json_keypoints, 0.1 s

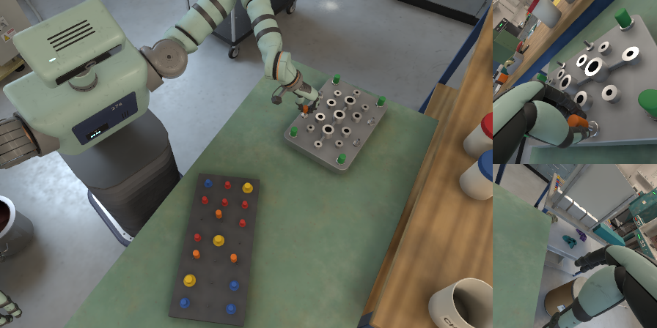R 507 -325 334, 0 0 -100, 98 -21 0, 81, tips 13 -10 103, 18 89 104, 3 90 105. L 459 487 67, -3 6 -100, -71 -70 -2, 6, tips 12 -30 104, 20 -49 104, 5 -48 104. Base. Camera 845 -125 908, -37 35 -86, 68 74 1
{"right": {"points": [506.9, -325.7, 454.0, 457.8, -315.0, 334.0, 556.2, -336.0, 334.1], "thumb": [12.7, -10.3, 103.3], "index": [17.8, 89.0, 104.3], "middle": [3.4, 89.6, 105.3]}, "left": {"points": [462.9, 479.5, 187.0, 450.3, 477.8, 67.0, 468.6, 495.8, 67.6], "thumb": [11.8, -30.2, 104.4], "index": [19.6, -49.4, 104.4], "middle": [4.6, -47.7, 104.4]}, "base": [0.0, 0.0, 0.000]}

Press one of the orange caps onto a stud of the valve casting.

{"right": {"points": [507.9, -324.3, 454.3, 458.8, -313.6, 334.3, 557.2, -334.7, 334.3], "thumb": [12.6, -10.3, 103.3]}, "left": {"points": [463.9, 480.6, 173.5, 452.7, 480.3, 53.6, 466.9, 494.3, 53.9], "thumb": [15.0, -51.0, 95.5], "index": [17.8, -39.3, 100.4], "middle": [5.1, -38.6, 99.9]}, "base": [0.1, 0.1, 0.000]}
